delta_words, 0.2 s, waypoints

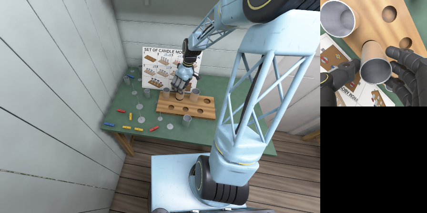R 144 636 609, -6 100 -5, -73 -8 -68, 50, tips 0 -35 176, 30 30 177, 0 38 179, -30 28 177. Base. Camera 746, 0 82 58, 100 0 0

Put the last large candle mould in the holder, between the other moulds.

R down 5 away 1 close 15t500507499i500500500m500488498r500500500 B500500500
